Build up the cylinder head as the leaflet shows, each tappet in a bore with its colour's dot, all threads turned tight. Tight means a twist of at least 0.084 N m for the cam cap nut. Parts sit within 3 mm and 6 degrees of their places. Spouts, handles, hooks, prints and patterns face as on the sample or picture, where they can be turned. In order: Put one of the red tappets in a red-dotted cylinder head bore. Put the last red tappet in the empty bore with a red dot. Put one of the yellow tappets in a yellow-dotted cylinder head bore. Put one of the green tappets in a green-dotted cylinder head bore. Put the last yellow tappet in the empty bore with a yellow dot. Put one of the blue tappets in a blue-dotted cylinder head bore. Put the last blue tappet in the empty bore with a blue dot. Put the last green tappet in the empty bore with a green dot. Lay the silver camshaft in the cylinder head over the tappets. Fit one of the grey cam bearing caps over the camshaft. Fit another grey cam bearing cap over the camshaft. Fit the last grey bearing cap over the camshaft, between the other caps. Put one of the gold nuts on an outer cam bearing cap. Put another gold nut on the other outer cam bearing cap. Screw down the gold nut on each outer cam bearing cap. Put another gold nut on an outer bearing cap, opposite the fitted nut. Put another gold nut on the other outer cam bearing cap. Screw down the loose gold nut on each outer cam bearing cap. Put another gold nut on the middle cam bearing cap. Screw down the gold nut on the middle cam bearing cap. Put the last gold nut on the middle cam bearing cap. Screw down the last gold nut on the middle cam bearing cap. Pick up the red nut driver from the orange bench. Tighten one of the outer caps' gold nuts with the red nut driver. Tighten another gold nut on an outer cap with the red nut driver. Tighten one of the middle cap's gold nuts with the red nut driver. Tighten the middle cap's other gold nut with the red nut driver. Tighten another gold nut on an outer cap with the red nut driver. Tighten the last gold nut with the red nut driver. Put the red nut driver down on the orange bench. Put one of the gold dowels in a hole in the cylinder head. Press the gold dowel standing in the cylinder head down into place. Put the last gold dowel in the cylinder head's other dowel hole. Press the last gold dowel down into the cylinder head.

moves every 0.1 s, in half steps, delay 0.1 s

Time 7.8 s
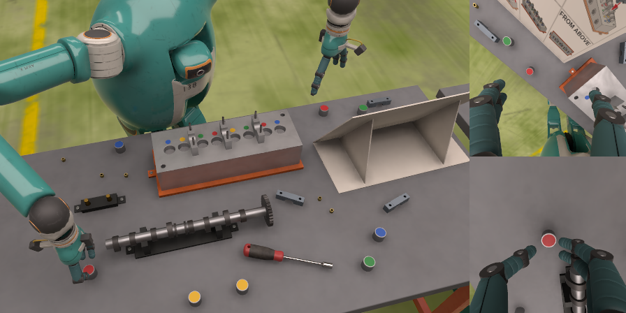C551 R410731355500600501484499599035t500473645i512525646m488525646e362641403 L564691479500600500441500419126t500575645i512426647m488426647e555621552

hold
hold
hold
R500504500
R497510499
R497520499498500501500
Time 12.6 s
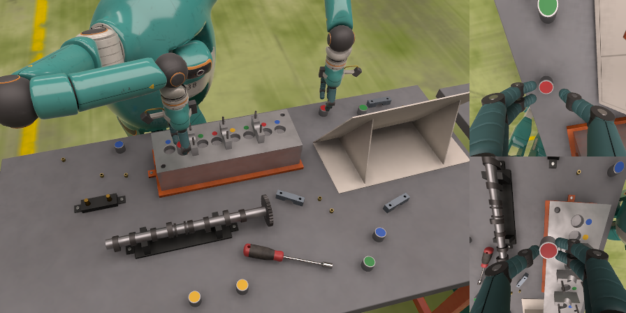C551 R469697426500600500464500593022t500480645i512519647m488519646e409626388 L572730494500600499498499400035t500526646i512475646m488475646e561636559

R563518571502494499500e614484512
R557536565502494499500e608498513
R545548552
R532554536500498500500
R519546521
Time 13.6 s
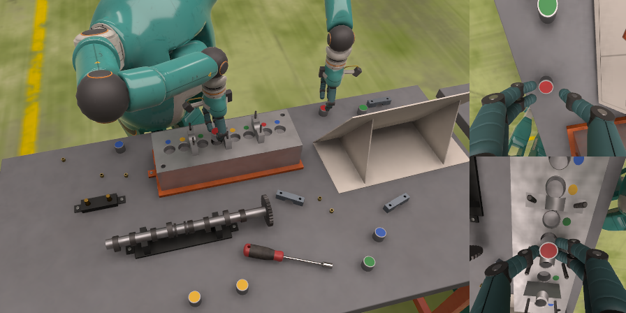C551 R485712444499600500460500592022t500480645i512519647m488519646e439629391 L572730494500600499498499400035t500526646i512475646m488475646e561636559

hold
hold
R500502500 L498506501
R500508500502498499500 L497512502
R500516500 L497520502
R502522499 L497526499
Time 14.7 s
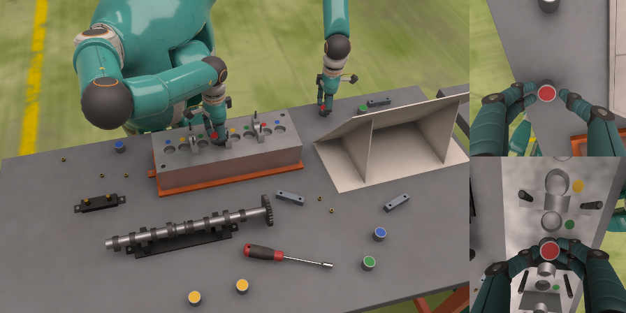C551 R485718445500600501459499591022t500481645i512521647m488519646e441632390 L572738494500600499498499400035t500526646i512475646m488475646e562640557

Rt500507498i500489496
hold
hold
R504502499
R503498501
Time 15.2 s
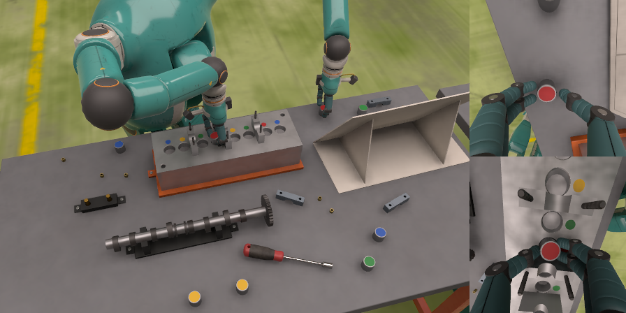C551 R485718445500600501459499591022t500481645i512521646m488519646e441632390 L571738494500600499498499400035t500526646i512475646m488475646e562640557

R502492499
R502486499e496484505
R500480500e495480506
R501478502e495486503
R500482500
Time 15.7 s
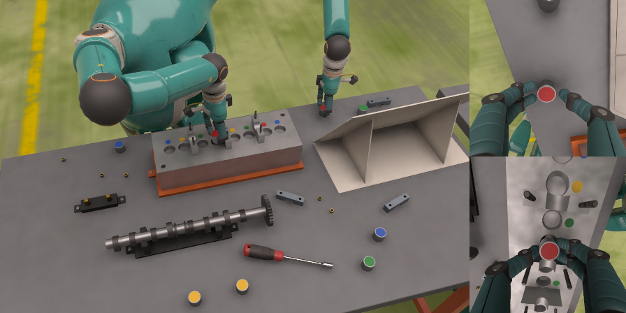C551 R485714445500600501459499591022t500480645i512520646m488518646e440629391 L572738494500600499498499400035t500526646i512475646m488475646e563640557

R500486500
R500490500
hold
hold
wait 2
R500500500501500504500
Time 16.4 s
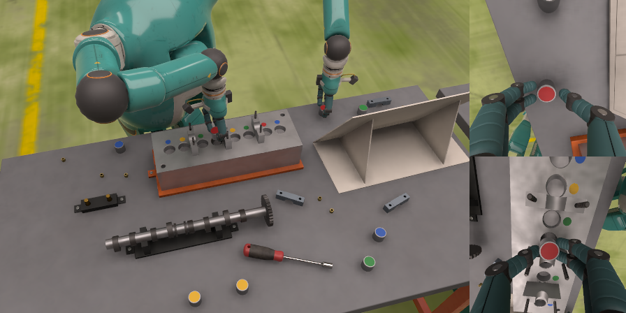C551 R485712445500600501459499591022t500480645i512520646m488518646e439628391 L572738494500600499498499400035t500526646i512475646m488475646e563640557

R503500501501500512500
R504504499501500519500
R506508501501500523500
R503516501502500521500
R500522500501500512500
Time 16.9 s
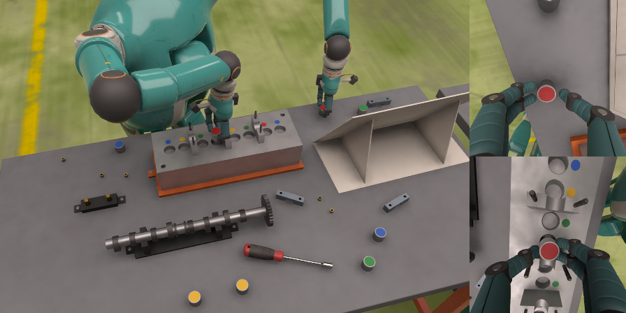C551 R486714445484599502459492591022t500480645i512520646m488518646e446631393 L572738494500600499498499400035t500526646i512475646m488475646e563640557

R500526500
R502526499
R503520501500500500500
R503516501 L503502501
hold
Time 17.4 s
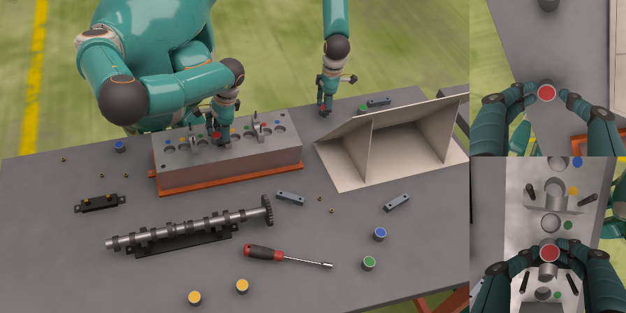C551 R485718444483599501461492592021t500481645i512520646m488519646e448633392 L571738494500600499498499400035t500526646i512475646m488475646e563640557

Ri500492499m500493498
hold
hold
R503510501
R503506501
R504500499
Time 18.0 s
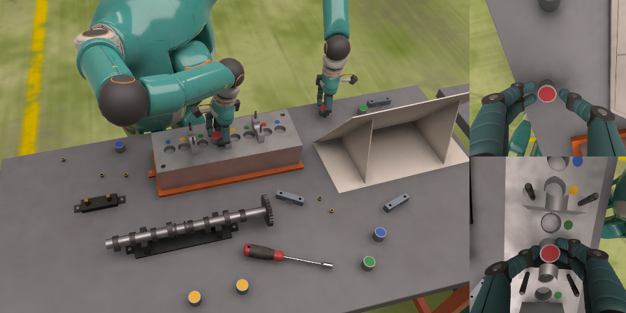C551 R485718444483599501461492592021t500481645i512520647m488519646e448633392 L571738494500600499498499400035t500526646i512475646m488475646e563640557

R506492501
R506484501
R506478501
R503480501
R503486501e495486503
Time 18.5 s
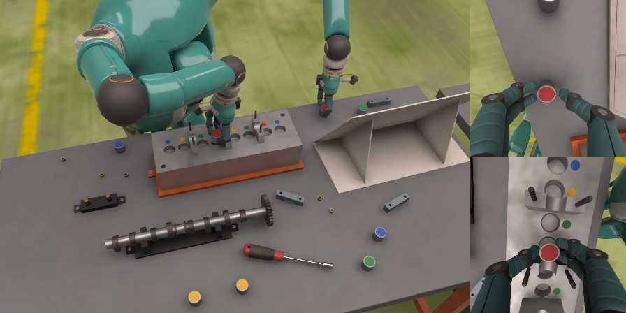C551 R486714444482598502460491591022t500480645i512520647m488519646e447632393 L572738494500600499498499400035t500526646i512475646m488475646e563640557

R500492500
R500496500
hold
hold
hold
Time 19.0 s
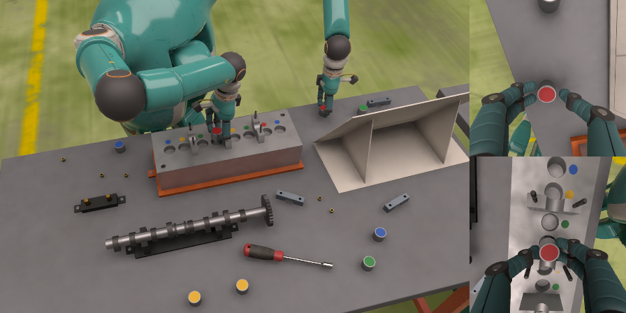C551 R486713444482598502460491591022t500480645i512520647m488519646e447630393 L572738494500600499498499400035t500526646i512475646m488475646e562640557

R500500500502500496500
R500502500503500493500
R499506498503500491500
R499512498504502488500
R500518500
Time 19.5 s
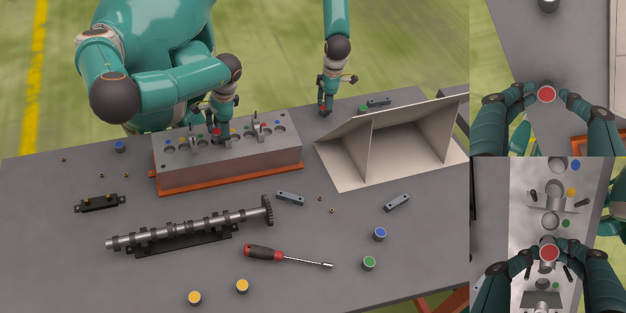C551 R486714444489599504460492591022t500480645i512520647m488518646e443631391 L572738494500600499498499400035t500526646i512475646m488475646e562640557

R498522501502500496500t500509496i500493497m500494498
R500524500
R502522499
R503516501
Rt500507499i500491498
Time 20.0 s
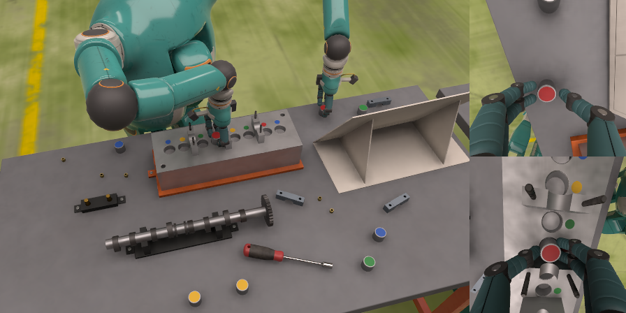C551 R486718444492600505460493591022t500482643i512521647m488520646e443633390 L571738494500600499498499400035t500526646i512475646m488475646e562640557

R501514502
hold
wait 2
R501512502
R501510502
R503502501
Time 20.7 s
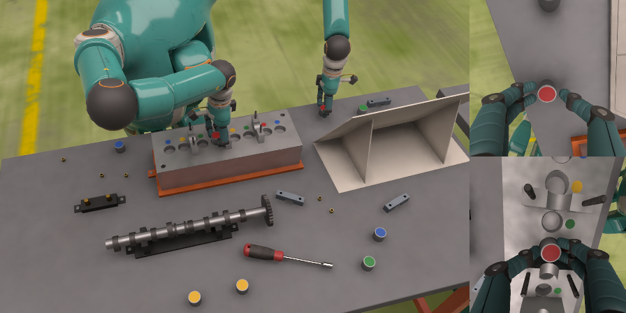C551 R486718444492600504460493591022t500482644i512521647m488520646e443633390 L572738494500600499498499400035t500526646i512475646m488475646e563640557

R501496502
R503488501
R503480501
R501480502
R501484502t500509496i500493497
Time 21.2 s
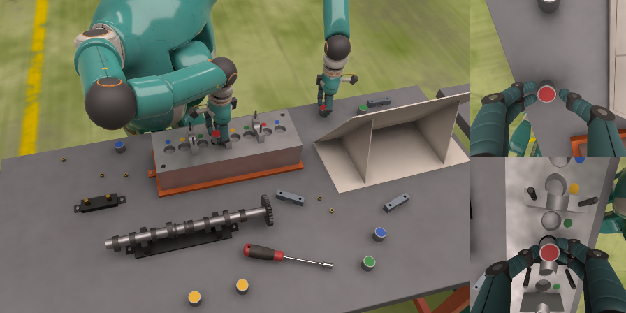C551 R486715445491599505460492591022t500480645i512520647m488519646e442632390 L572738494500600499498499400035t500526646i512475646m488475646e562640557

hold
hold
hold
hold
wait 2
R500504500
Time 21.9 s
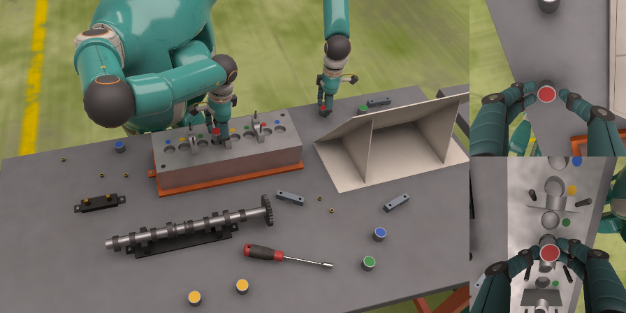C551 R486714445491599505459492591022t500481644i512520646m488519646e442631391 L572738494500600499498499400035t500526646i512475646m488475646e562640557

R499510498
R499514498e503500501
R500516500
R500514500
R500508500 L500500500
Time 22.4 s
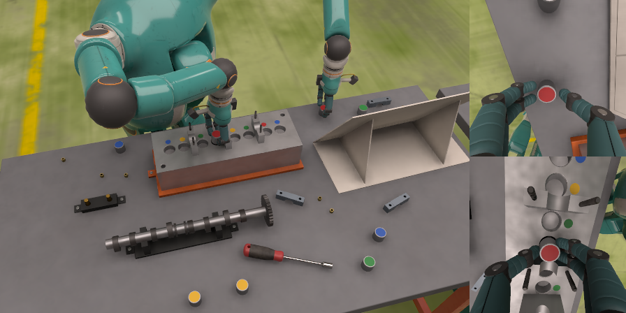C551 R486717444491599505460492591022t500481644i512520646m488519646e443632390 L572738494500600499498499400035t500526646i512475646m488475646e563640557

R500506500
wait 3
R501502502
R501504502i500493498
hold
hold
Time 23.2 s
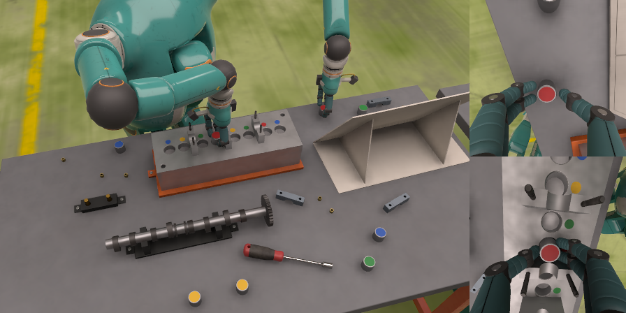C551 R485718444491599505460492591022t500481644i512520646m488519646e443633390 L572738494500600499498499400035t500526646i512475646m488475646e563640557

hold
Rt500504498i500497499m500497499 Lt500491500i500508500m500508500
Rt500500501i500499500m500499500 Lt500498499i500501500m500501500
Rt500498500i500501500m500501500 Lt500495498i500504499m500504499
Rt500497500i500503500m500503500 Lt500495500i500505500m500505500
Rt500496500i500504500m500504500 Lt500496500i500504500m500504500
Lt500501500i500499500m500499500
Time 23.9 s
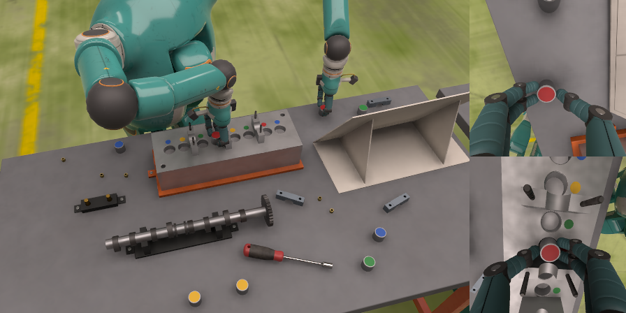C551 R485718445491599505460492591026t500479644i512523647m488522647e443633390 L572738494500600499498499400024t500521645i512479647m488480647e563640557

Rt500496501 Lt500498499i500502499m500502499
Rt500496501 Lt500493497i500505498m500505498
Rt500495501 Lt500491497i500507498m500507498
hold
Rt500494501 Li500507498
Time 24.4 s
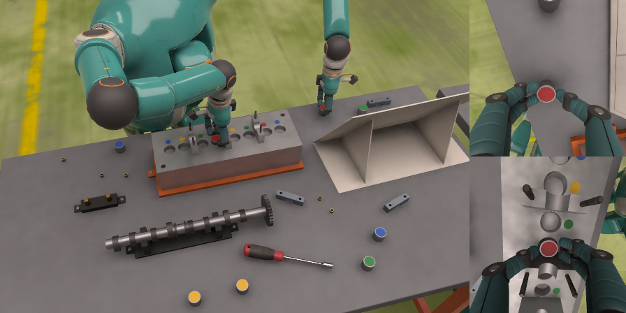C551 R485718445491599505460492591030t500477644i512525647m488524647e443633390 L572738494500600499498499400023t500520645i512480646m488480646e563640557

Lt500492497
hold
Rt500495501
hold
R504500499 L500498500
R503496501 L500494500
R503486498 L498488497
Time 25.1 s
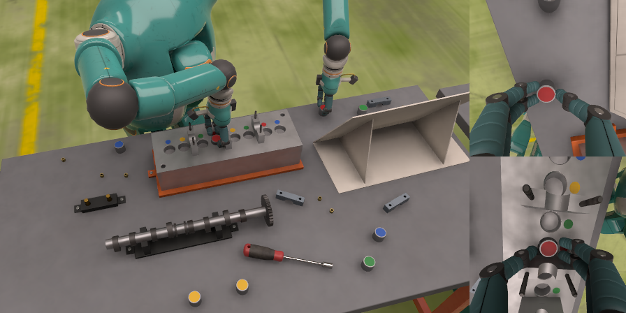C551 R485717445491599505460492591034t500474645i512525647m488524647e443633390 L571738494500600499498499400023t500520644i512480646m488480646e562640557

R503470498 L492478491
R504456488500500500500 L480466482e494476487
R505448472497502499500t500501501 L464456469500498500500
R508450451497504499500t500503500 L449452457
R513458431499506498500m500501500 L441446448502496499500
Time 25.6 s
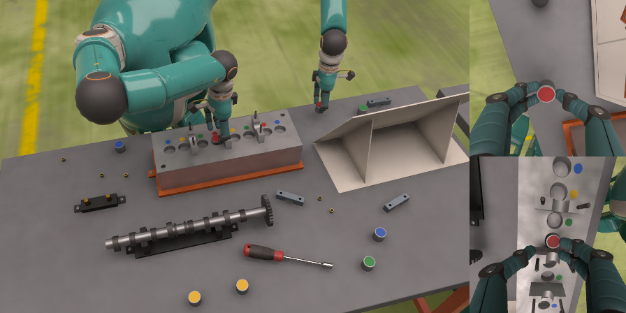C551 R487706439492600504461493592034t500473645i512525647m488524647e436628390 L564728488501600499499499400023t500520644i512480646m488480646e561633553

R515478415499508498500t500501500e454498490 L436446445
R516500407499510498500m500501500e462504490 L436446445500496500500
R520516404499510498500t500499500 L435448443
R520526404497510499500 L433454444501498502500
R518528403496510498500t500499500 L432456440501496502500
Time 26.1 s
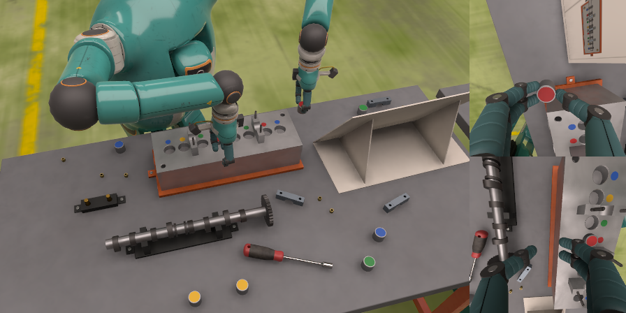C551 R492707414493600504469494595034t500474645i512525647m488525647e427631387 L546714473501600500502500400023t500520644i512480646m488480646e556625540

R518530403496510498500 L429464439e470474438
R518532403498510497500 L427472439500496500500
R518530403498510497500 L426476437
R518532403498510497500 L435490443498496501500
R520530404496510498500 L447500454
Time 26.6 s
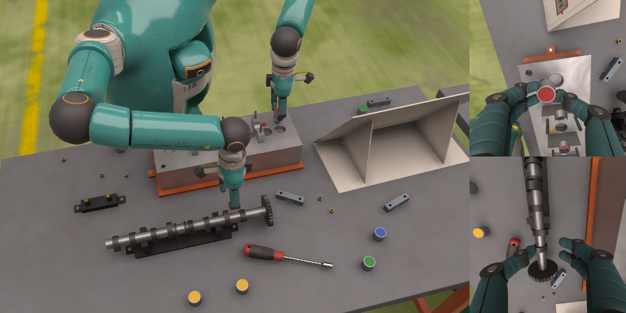C551 R497715387496600503478496598035t500474645i512525647m488525647e426638384 L527707457501600500505500400023t500520644i512480646m488480646e547621523

R520530404496510498500e521520498 L465510470
R520530404498508497500e526522499 L482516484
R520530404498508497500e527528501 L493518493
R520530404497510495500
R519530410496510498500 L500504500
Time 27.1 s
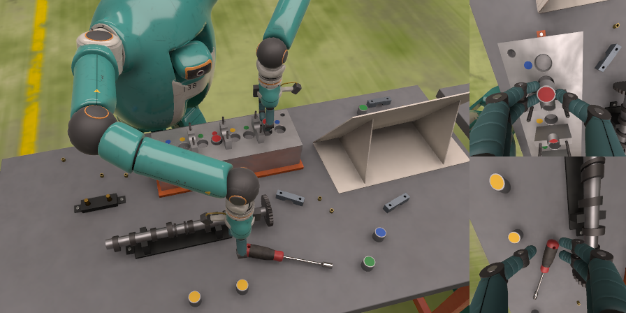C551 R502723361498600501487498599035t500474645i512525647m488525647e434646384 L522710452501600499506499400023t500520644i512480646m488480646e545623517

R515534422496508498500
R514532442498506497500
R510526462499504498500
R504520481
R500512493
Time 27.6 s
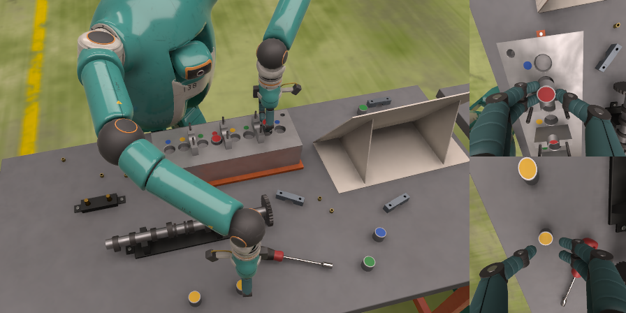C551 R505731347499600501492499600035t500474645i512525647m488525647e444655386 L522711452501600499506499400023t500520644i512480646m488480646e545623517

hold
hold
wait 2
R499504498 L501504502
R496510498499502498500 L501508502
R495520496 L500514500
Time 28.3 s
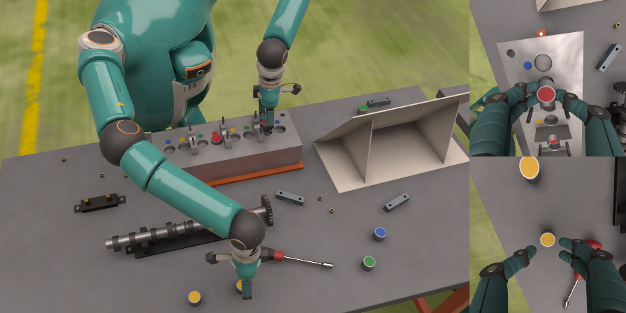C551 R504732346500600500492500600035t500474645i512525647m488525647e443656386 L522711452501600499506499400023t500520644i512480646m488480646e545624517

R493526497 L500518500502500499500
R496528498 L500522500
R499524498 L500520500
R500518500 L501514502
R500510500 L501508502
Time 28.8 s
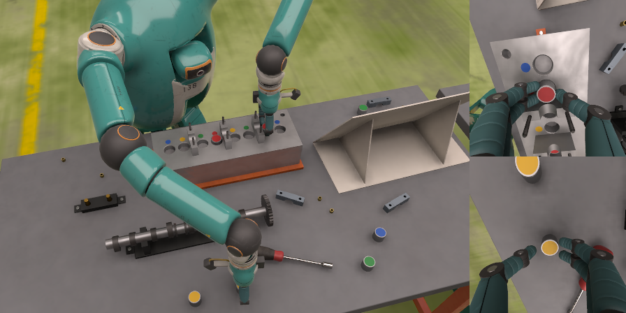C551 R503739346500600500493500600035t500474645i512525647m488525647e443659386 L522716452501600500506500400023t500520644i512480646m488480646e545626515

hold
hold
L500500500
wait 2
Rt500508500i500491500m500491500 Lt500496499i500504499m500503499
Rt500511500i500488500m500488500 Lt500499500i500501500m500501500
Rt500503500i500498499m500499499 Lt500501500i500498500m500498500
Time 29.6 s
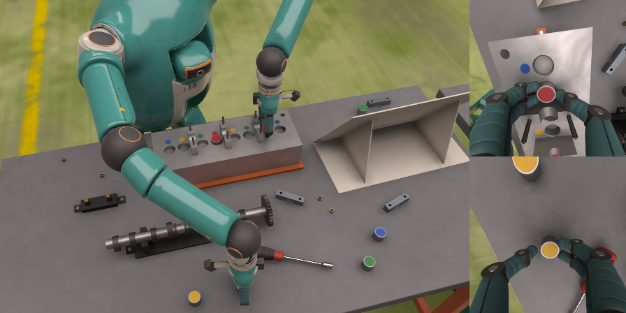C551 R503739346500600500493500600024t500479646i512520647m488520647e443660386 L522717452501600500506500400024t500520645i512479646m488480646e545626515

Rt500503499i500497499m500498499 Lt500503500i500497500m500497500
R500502500t500507497i500495498m500495498 Lt500503500i500497500m500496500
Rt500509497i500492498m500492498
Rm500493498 Lt500502500i500498500
Rt500509497i500492498m500493498 Lt500502500m500499500
R500498500 L500498500t500502500m500499500
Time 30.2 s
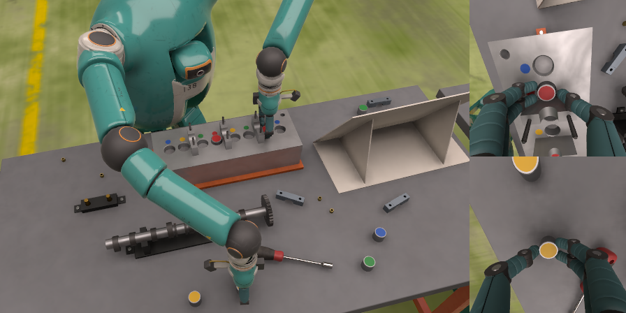C551 R503739346500600500493500600022t500479645i512519647m488519646e443660386 L522717452501600500506500400032t500525645i512475646m488475646e545626515

R500494500 L500494500i500499500
R501484504 L500486500t500501500
R499472513e489472498 L504476502
R498458528 L516472509500498500500
R497444548 L531476517500496500500
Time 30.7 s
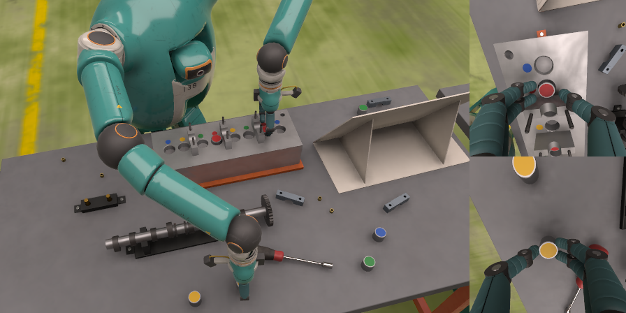C551 R503733349500600500493500600022t500479645i512519647m488519646e440654385 L523712453501600500507500400034t500526645i512475646m488475646e545624518

R495438567 L551490528501492502500e519494538
R495436581 L571504536500490500500e524500546
R493438589 L583514543500490500500e529508553
R494440594 L588518547500490500500
R493446597503498501500 L588520547500488500500
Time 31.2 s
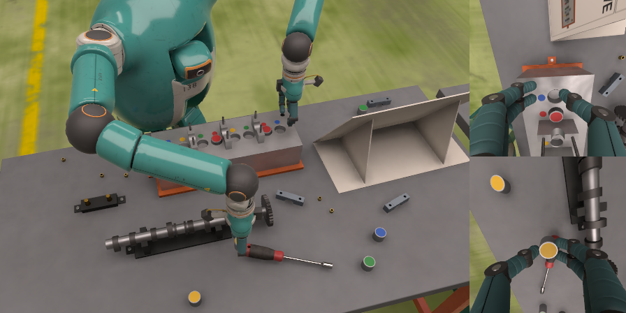C551 R502717371501600499493501600022t500479645i512519647m488519646e430641384 L542713463500600500515500401034t500526645i512475646m488475646e552625530

R494452598e486462507 L589520546500488500500
R495454600 L589518546500490500500
R495456603 L589518548500490500500
R493460604 L589520548500488500500
R493460604 L588520547499488498500
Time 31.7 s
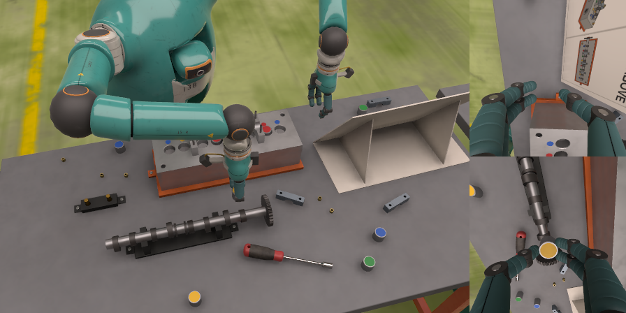C551 R500704398500600500492500600022t500479645i512519647m488519646e427632386 L566718476500600500526500403034t500526645i512475646m488475646e559631544

R493460604e516468516 L589520546501490497500e510518529
R493460604e522466519 L589520546502490499500e509518523
R496462604e528468520 L588520547500488500500e510522522
R494466605e532470522 L588520547500488500500
R494474601e536472524 L583520543499490498500
